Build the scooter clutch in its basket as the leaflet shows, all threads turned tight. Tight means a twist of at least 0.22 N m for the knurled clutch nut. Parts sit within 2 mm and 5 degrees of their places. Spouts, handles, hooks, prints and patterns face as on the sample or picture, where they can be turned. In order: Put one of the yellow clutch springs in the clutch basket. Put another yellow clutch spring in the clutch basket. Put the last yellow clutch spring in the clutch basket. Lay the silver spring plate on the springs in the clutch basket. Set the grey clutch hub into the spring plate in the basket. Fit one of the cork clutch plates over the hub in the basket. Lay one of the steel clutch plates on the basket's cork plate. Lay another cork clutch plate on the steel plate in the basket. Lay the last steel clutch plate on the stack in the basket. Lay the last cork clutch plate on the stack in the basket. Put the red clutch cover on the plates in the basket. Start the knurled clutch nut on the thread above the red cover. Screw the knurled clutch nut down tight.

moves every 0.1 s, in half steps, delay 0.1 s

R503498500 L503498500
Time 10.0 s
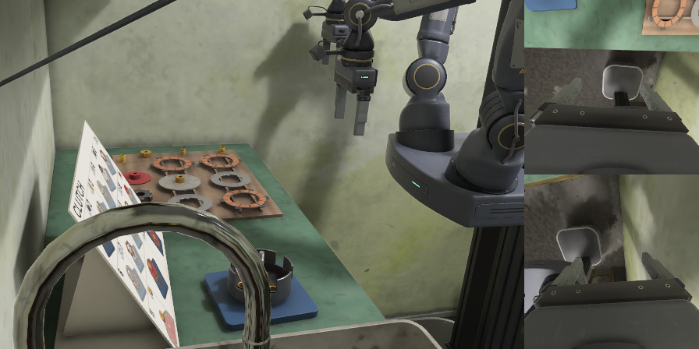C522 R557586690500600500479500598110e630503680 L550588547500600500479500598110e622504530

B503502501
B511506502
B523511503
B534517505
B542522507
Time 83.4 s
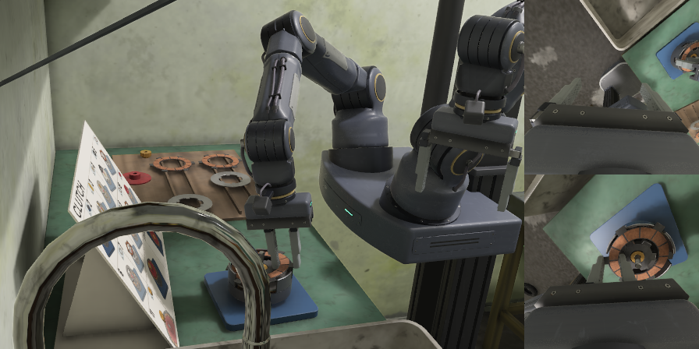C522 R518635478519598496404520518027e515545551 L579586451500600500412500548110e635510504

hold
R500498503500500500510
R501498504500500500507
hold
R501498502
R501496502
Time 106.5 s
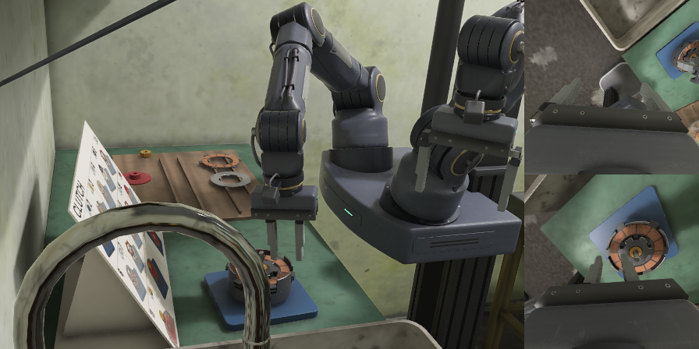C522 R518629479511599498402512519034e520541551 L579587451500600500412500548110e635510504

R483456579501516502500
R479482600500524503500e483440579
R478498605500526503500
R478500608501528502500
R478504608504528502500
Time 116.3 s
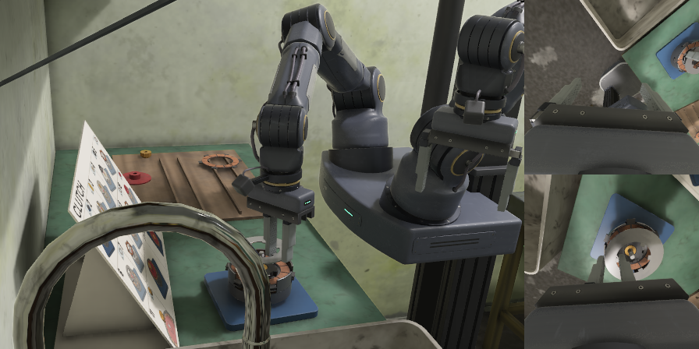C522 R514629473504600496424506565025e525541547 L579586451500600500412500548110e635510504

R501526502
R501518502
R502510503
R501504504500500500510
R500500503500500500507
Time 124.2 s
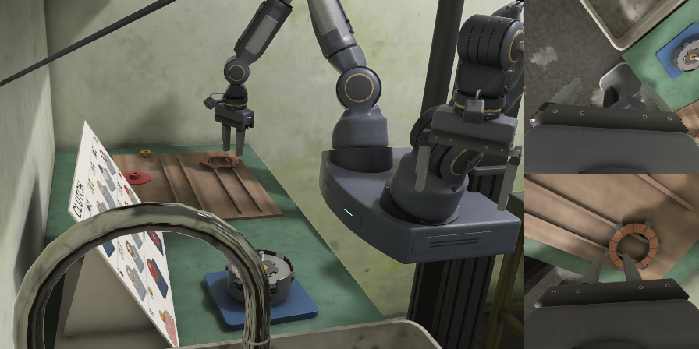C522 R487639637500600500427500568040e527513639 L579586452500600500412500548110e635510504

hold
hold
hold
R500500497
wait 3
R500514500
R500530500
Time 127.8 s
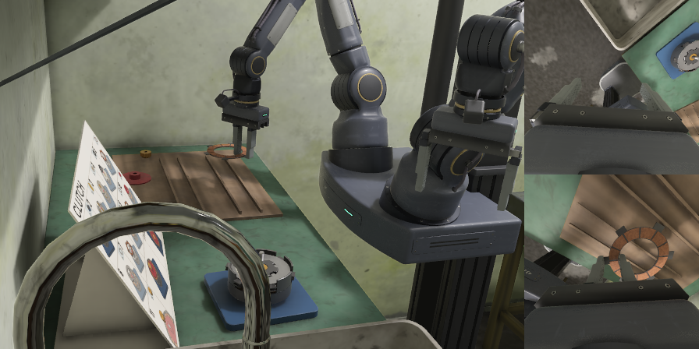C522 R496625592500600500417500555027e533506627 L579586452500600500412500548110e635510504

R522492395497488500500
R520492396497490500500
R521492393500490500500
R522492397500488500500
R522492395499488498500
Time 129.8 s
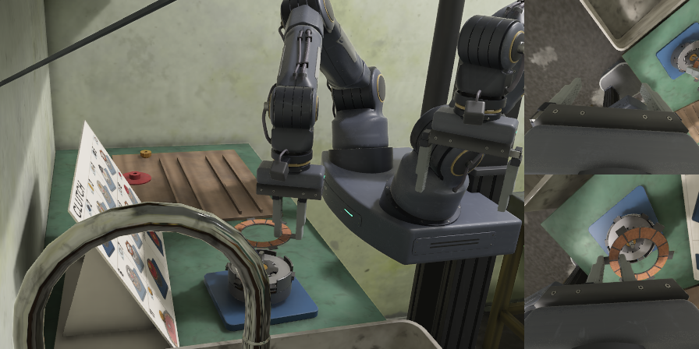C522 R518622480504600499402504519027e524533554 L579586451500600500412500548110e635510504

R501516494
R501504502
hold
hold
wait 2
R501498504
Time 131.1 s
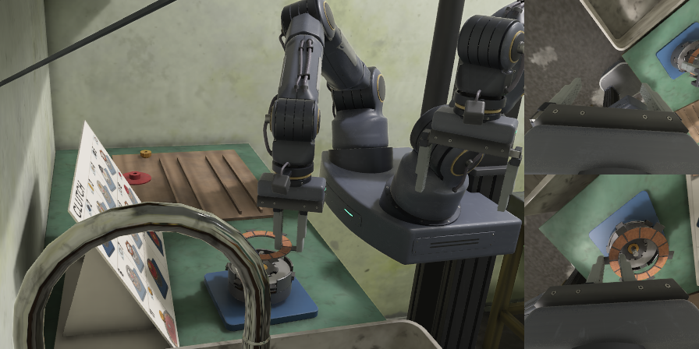C522 R518626478503600499402503518027e525537551 L579586451500600500412500548110e635510504

R501536502
R501534502
R501528504
R500520503
R501508502
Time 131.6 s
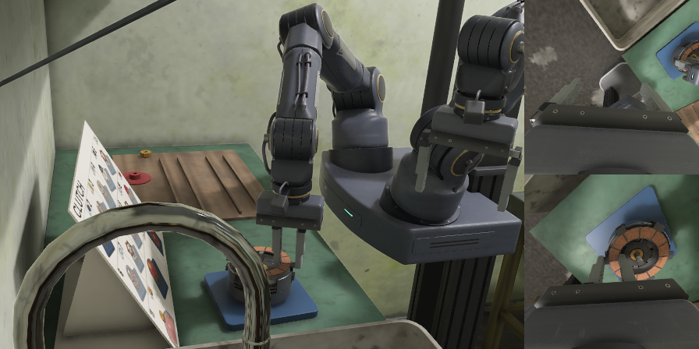C522 R518635478503600499402504519027e524541548 L579586451500600500412500548110e635510504

R501502502
hold
hold
R501498502500500500510
R501498502500500500507
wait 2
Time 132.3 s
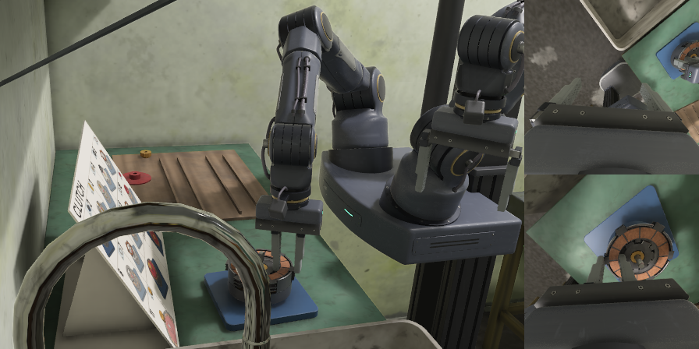C522 R518636478504600499402504519027e524542548 L579586451500600500412500548110e635510504

hold
hold
R502494503
R502476503
R499454506
R487436519
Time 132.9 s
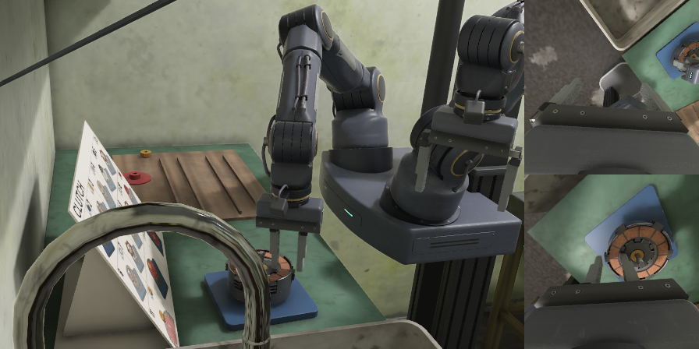C522 R519634478503600499402504519034e524540548 L579586451500600500412500548110e635510504

R472430540500500500512e483458545
R456450565e472456560
R444478583e467462566
R439496592501500502500e465470568
R439502589
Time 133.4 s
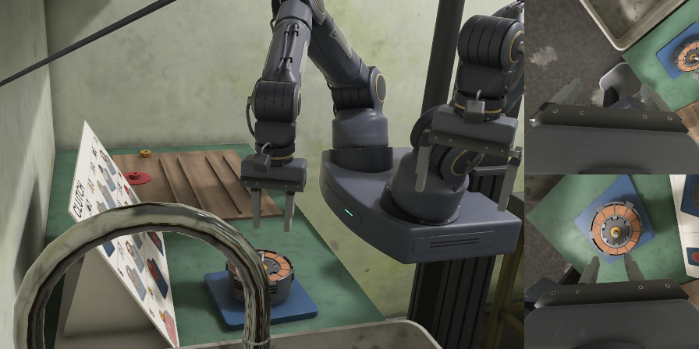C522 R509621491503600499402504519046e519529562 L579586452500600500412500548110e635510504

R439502589
R441502588
R437502590
R439504589501500502500
R439504589
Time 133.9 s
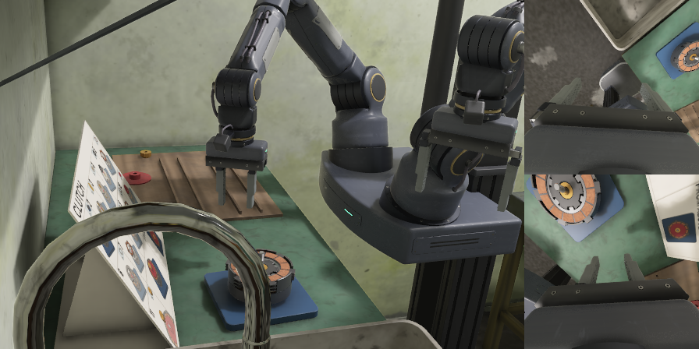C522 R492622515503600499402503519046e511524580 L579586451500600500412500548110e634510504

R437502590
R439502589
R441502588
R439502592501500502500
R437502590
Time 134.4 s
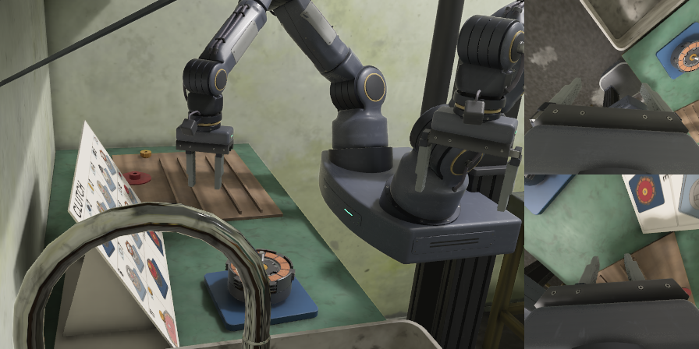C522 R474623539502600499402502519046e507522597 L579586452500600500412500548110e634510504

R439504589
R441502588
R441502588500500503500
R439502589
R439502589
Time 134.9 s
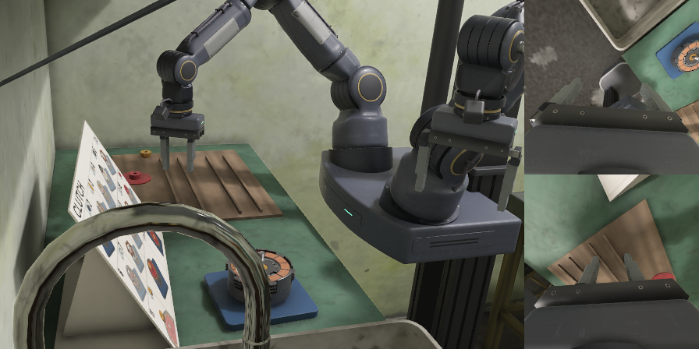C522 R457624564501600500402501518046e504524611 L579586452500600500412500548110e634510504

R439502586
R439504589501500502500
R439504586
R439504586
R439508589
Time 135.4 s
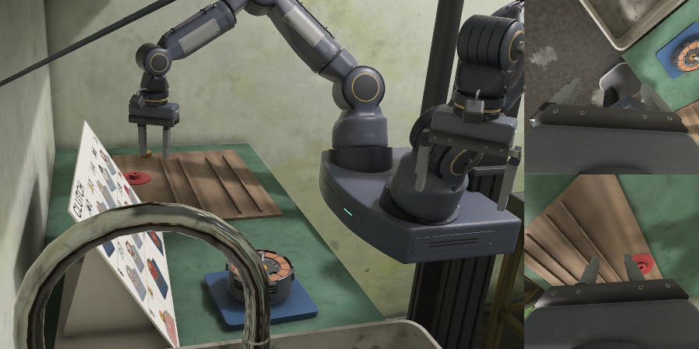C522 R440626588501600500402501518046e500529621 L579586452500600500412500548110e635510504

R442518587
R446528579501500502500
R463544554
R482554526
R494542509
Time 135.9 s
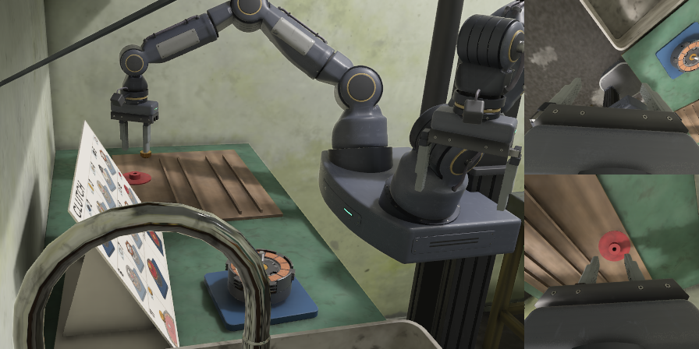C522 R424633609501600500402501518046e493541627 L579586452500600500412500548110e635510504

R501520502
R503506500
hold
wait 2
R502498499
R503498498
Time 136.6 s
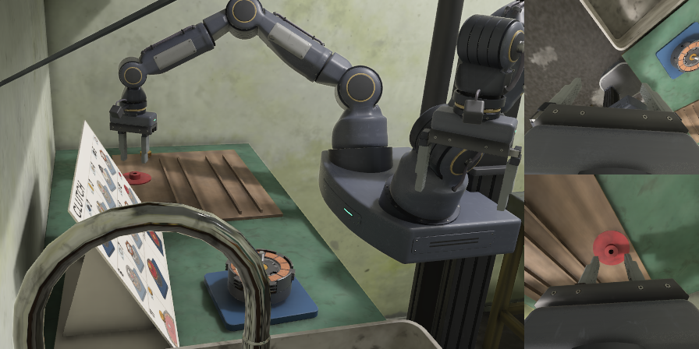C522 R424639611500600500402500518046e491544627 L579586452500600500412500548110e635510504

hold
R502498499
hold
hold
R503516500
R501534502
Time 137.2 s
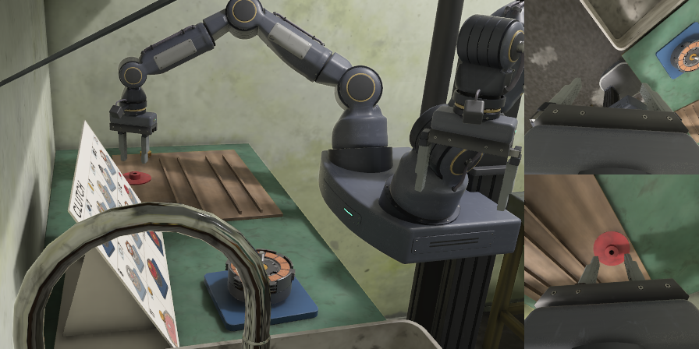C522 R424639610500600500402500518046e491544627 L579586452500600500412500548110e635510504

R501542502
R500540500
R503530500
R501516502
hold
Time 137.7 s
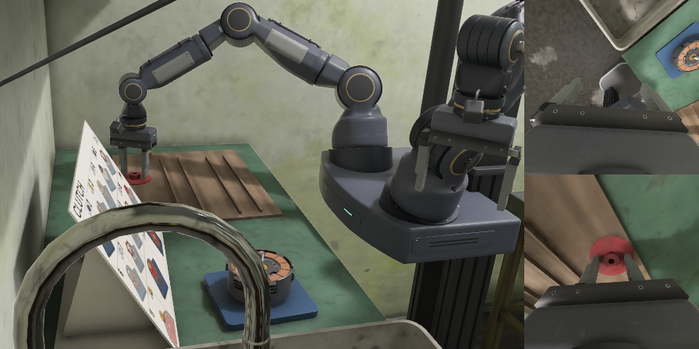C522 R424649610500600500402500519046e489549627 L579586452500600500412500548110e635510504

hold
R500498500500500500460
R502498499500500500460
R503498500500500500460
hold
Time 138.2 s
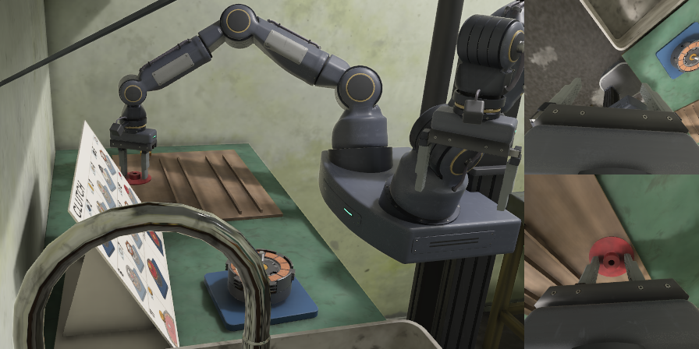C522 R424650610500600500402500519046e488550627 L579586452500600500412500548110e635510504

R501498502500500500460
hold
hold
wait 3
R503482500
R502460499
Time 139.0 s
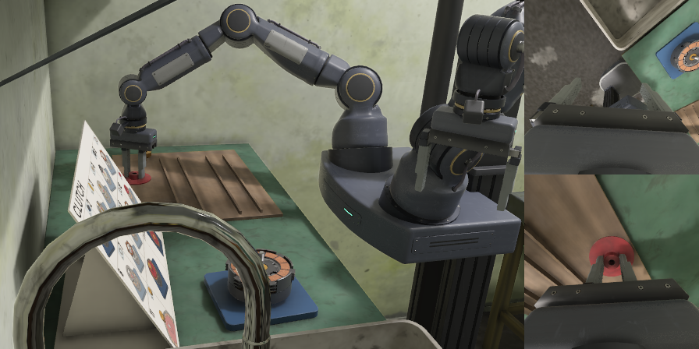C522 R424650610500600500402500519028e488550627 L579586452500600500412500548110e635510504

R505430494
R512412486
R524414462
R541434438
R551458423500500500500
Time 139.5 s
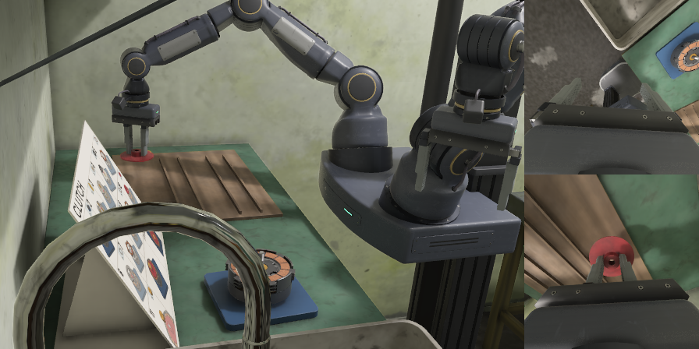C522 R427631604500600500402500519028e494539626 L579586452500600500412500548110e635510504

R556472417e522464479
R558482413
R556488414
R557490411
R557490411
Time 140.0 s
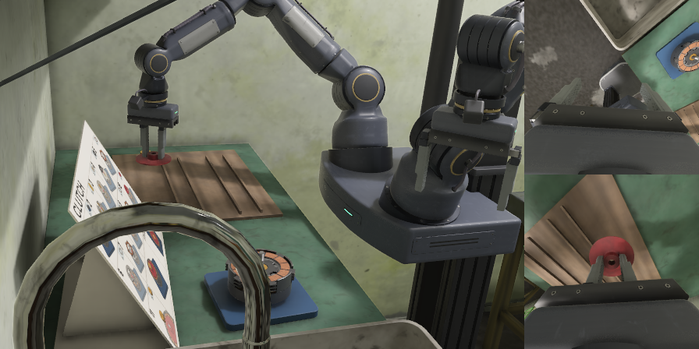C522 R442625581500600500402500519028e500529619 L579586452500600500412500548110e635510504

R556490414
R558492413
R559492412
R558492413
R556490414
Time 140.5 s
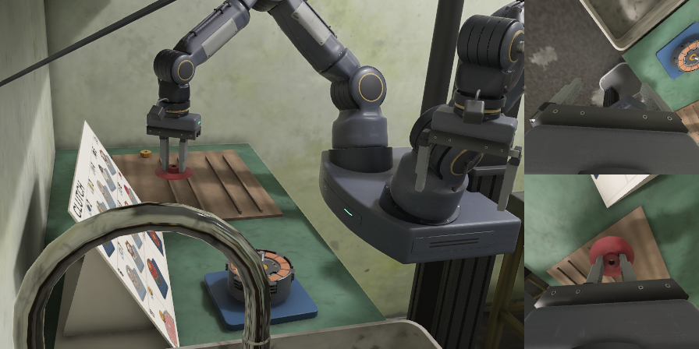C522 R458623556500600500402500519028e503524607 L579586452500600500412500548110e635510504

R558490413
R558492413
R557492411
R556492414
R558490413
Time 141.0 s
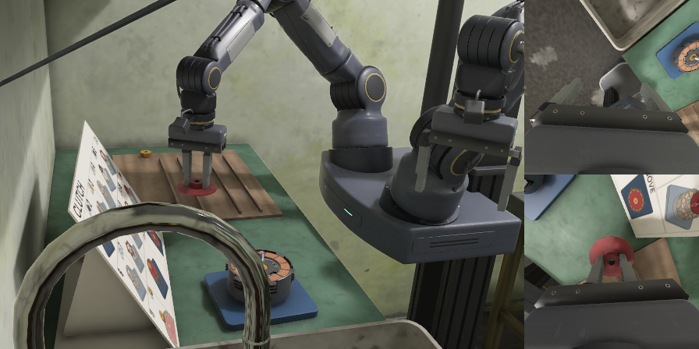C522 R473621532500600501402500519028e506523592 L579586452500600500412500548110e635510504

R558490413
R558490413
R558490413497500500500
R556490414
R556492414
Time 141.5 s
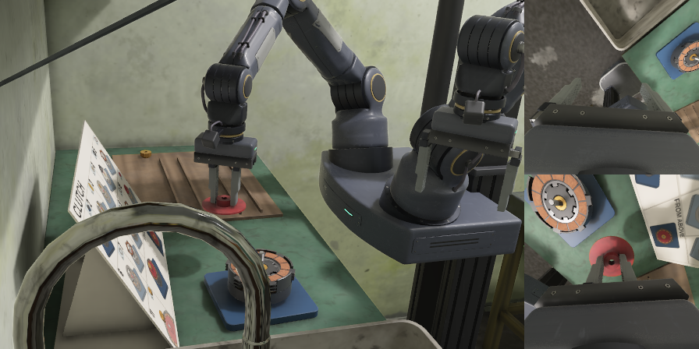C522 R489619507500600500402500519028e512526576 L579586451500600500412500548110e635510504

R557494416
R557496416
R554502418
R542520439
R529532462
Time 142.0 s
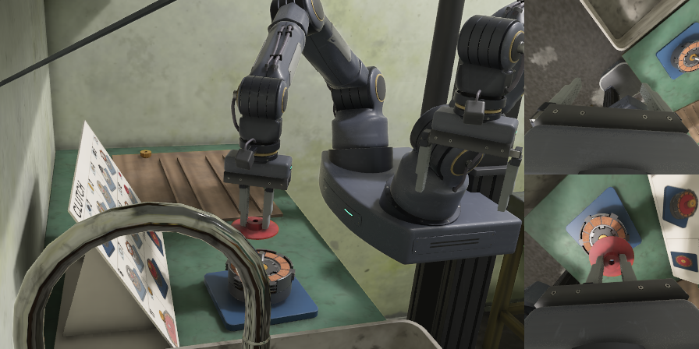C522 R504620483500600500402500518028e519533557 L579586451500600500412500548110e635510504

R513528483
R503514498
R500506503
hold
hold
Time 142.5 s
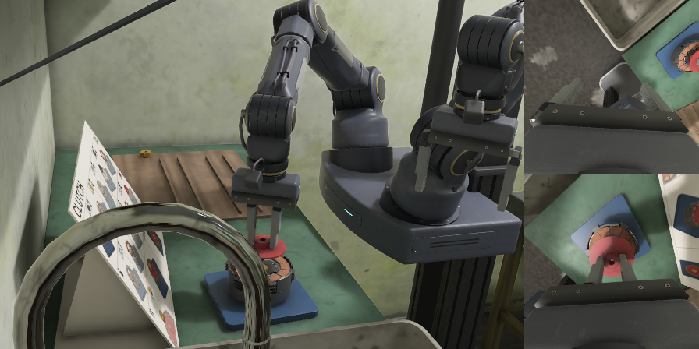C522 R507625480500600500402500519028e521538552 L579586452500600500412500548110e635510504

hold
hold
R502496503
R501496504
hold
R501498504
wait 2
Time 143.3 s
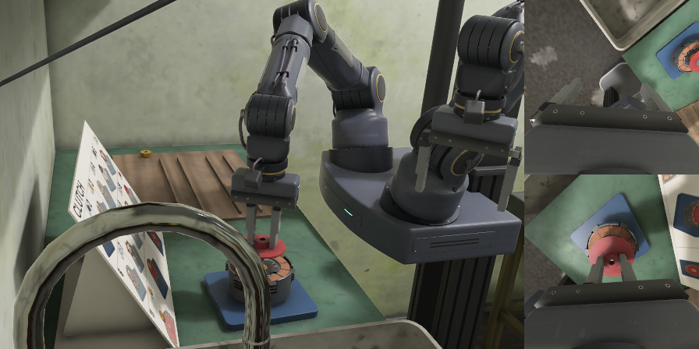C522 R506625480500600500402500519028e521538552 L579586451500600500412500548110e635510504

R501504502
R500512500
R501520502
R501522502
R501524502
R501524502
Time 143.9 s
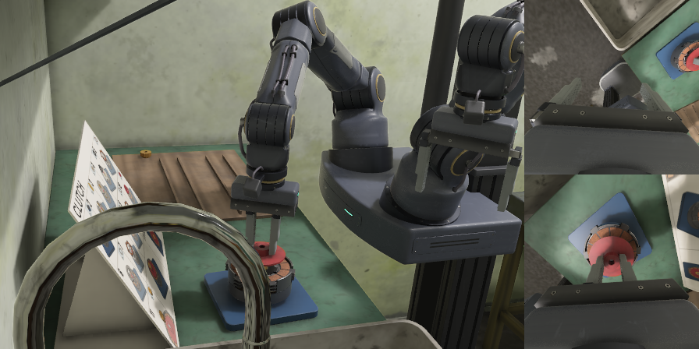C522 R506630480500600500402500519028e520540551 L579586451500600500412500548110e635510504

R502520503
R501516502
R501508502
hold
hold
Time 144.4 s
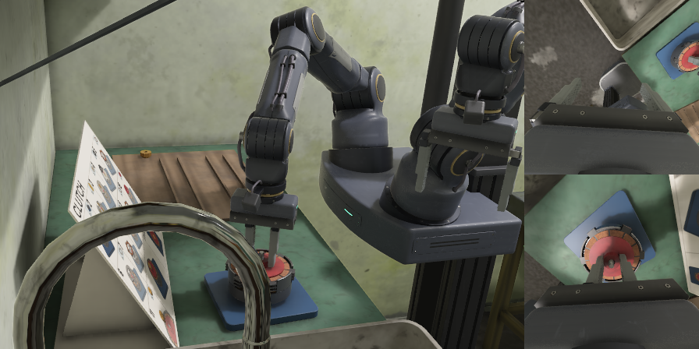C522 R506635480500600500402500519028e520542550 L579586451500600500412500548110e635510504

R502500503500500500511
hold
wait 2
R500500503
hold
R501486502
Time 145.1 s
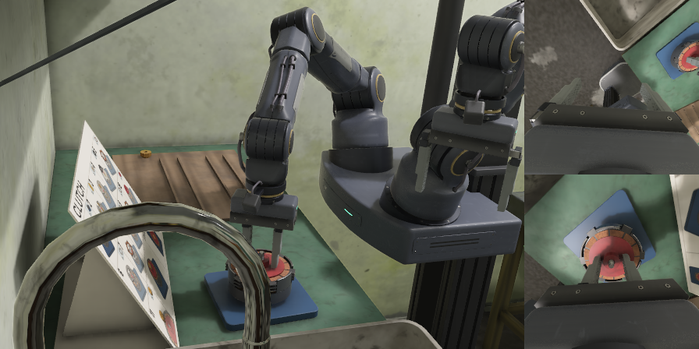C522 R506635480500600500402500519039e520543550 L579587451500600500412500548110e635510504

R501464502
R496444515500500500506
R482434540e487456544
R470446567500502500500e479450563
R459468590500504500500e476450572
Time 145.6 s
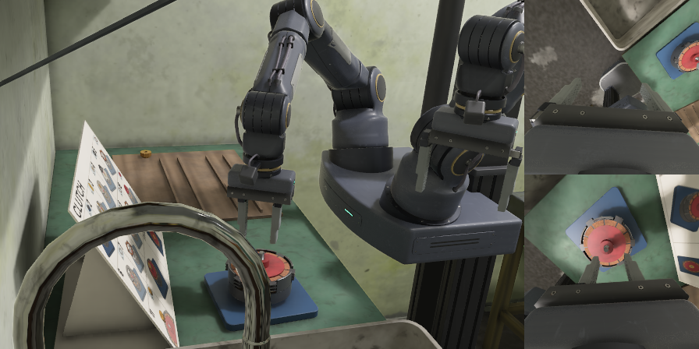C522 R504623485500600500402500519045e519536555 L579586451500600500412500548110e635510504

R456492599500506500500e474458573
R454500600500506500500e476466572
R454502600500506500500
R453502601500506500500
R453502601501506502500
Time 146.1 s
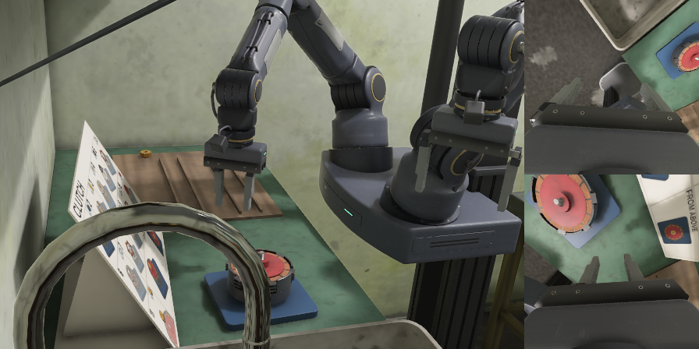C522 R491622512500600499403500524045e513525576 L579587451500600500412500548110e634510504

R452502604503506500500
R453502601502506499500
R453502601500506500500
R453502601500506500500
R454502603500506500500
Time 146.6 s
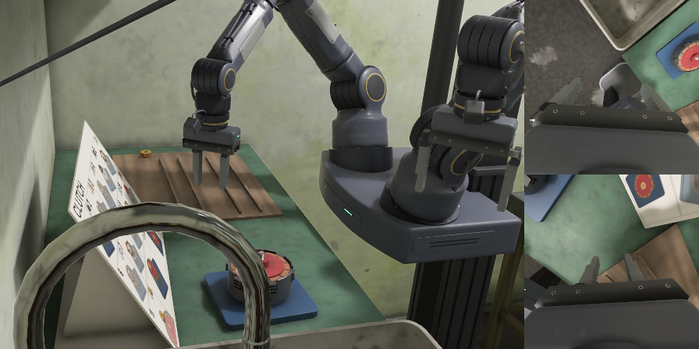C522 R477623540500600500404500530045e510520594 L579586451500600500412500548110e634510504

R454502600500506500500
R453502601500506500500
R456502599500506500500
R456502599501508502500
R453502601501506502500
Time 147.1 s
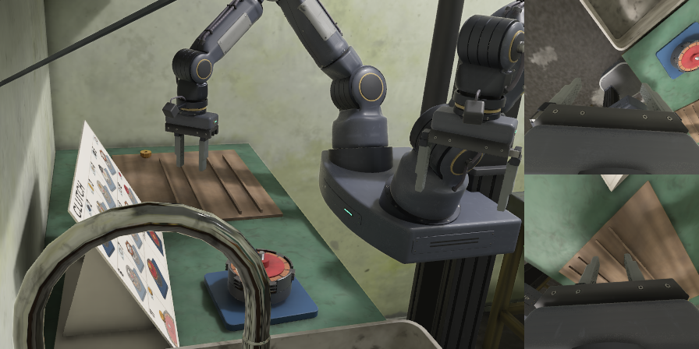C522 R464624567500600500406500535045e509518611 L579586452500600500412500548110e634510504

R453502599500506500500
R454502600500506500500
R454502600500506500500
R454502600501506502500
R454502600501506502500
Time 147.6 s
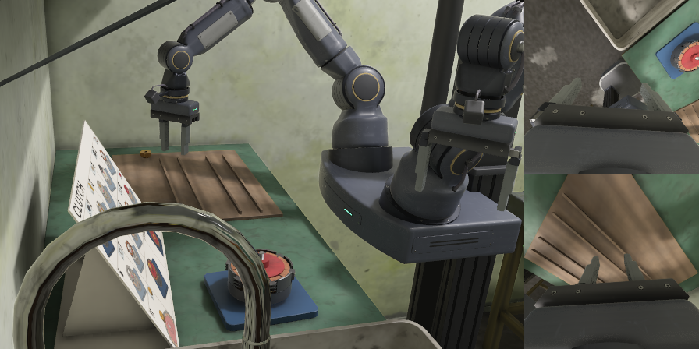C522 R451624595500600499409500541045e509521623 L579586452500600500412500548110e634510504

R454502600500506500500
R454502600500506500500
R455502597501506502500
R455502597501506502500
R453502601500506500500
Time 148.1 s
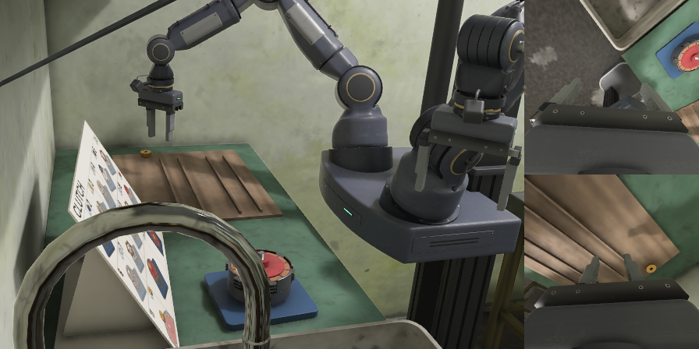C522 R438625622500600500411500546045e506526633 L579586452500600500412500548110e634510504

R453504601500506500500
R455512597501506502500
R455520595501506502500
R463534579
R480552547
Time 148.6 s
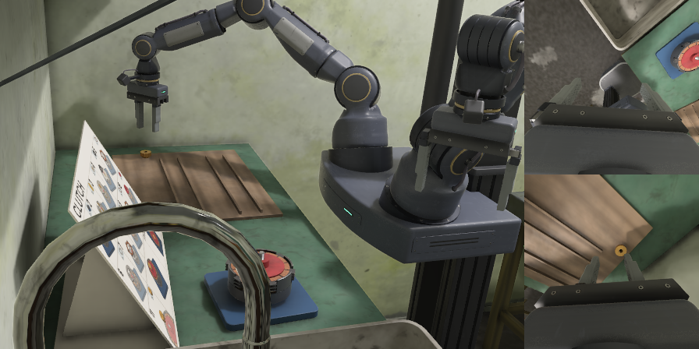C522 R425629649500600500414500551045e498540641 L579586452500600500412500548110e634510504

R491552521
R498532507
R500512500
R502502499
hold
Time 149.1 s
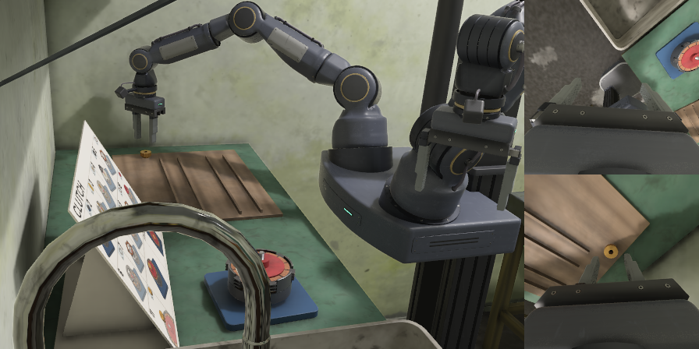C522 R423639654500600500414500551045e494549643 L579586452500600500412500548110e635510504

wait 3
R502498496
hold
hold
R502498499
hold
hold
R503516500
